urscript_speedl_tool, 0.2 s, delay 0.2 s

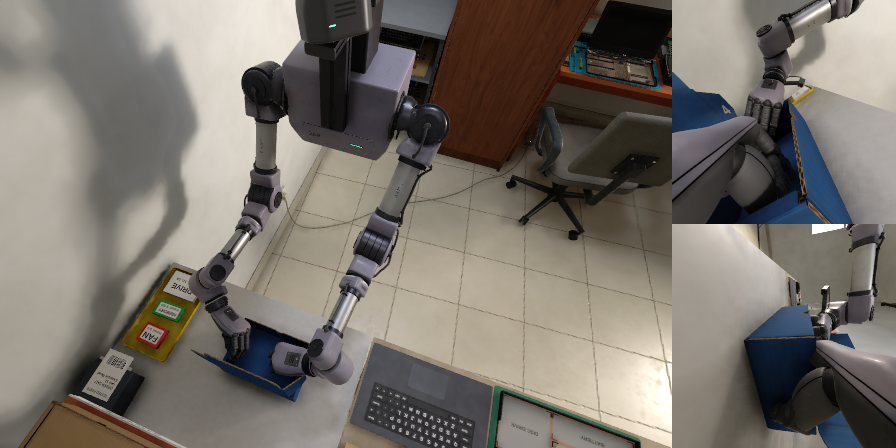R -274 1072 254, -10 66 -74, 95 -14 -26, 6, tips 15 32 125, 21 52 125, 5 53 125, -11 54 122, -30 57 109. L -142 1086 245, -32 94 8, 92 33 -23, 0, tips 21 -45 81, 20 -46 124, 5 -44 74, -11 -40 66, -27 -37 60. Base. Camera 1921, 1 84 54, 100 -1 0

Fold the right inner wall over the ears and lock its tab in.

speedl(in_tool([-0.013, 0.006, -0.011, 0.30, 0.19, -0.03]), a=5) # right
rq_move(243) # right
set_thumb([-0.005, -0.054, 0.015]) # right
set_index([0.000, 0.017, 0.010]) # right
set_middle([0.000, 0.011, 0.005]) # right
set_ring([0.000, 0.016, 0.007]) # right
set_little([0.000, 0.000, 0.000]) # right
speedl(in_tool([0.000, 0.000, 0.000, 0.00, 0.00, 0.00]), a=5) # left
rq_move(255) # left
set_thumb([0.000, 0.000, 0.000]) # left
set_index([-0.001, -0.009, 0.001]) # left
set_middle([0.000, 0.000, 0.000]) # left
set_ring([0.000, 0.000, 0.000]) # left
set_little([0.000, 0.000, 0.000]) # left
set_base([0.000, 0.000, 0.00])
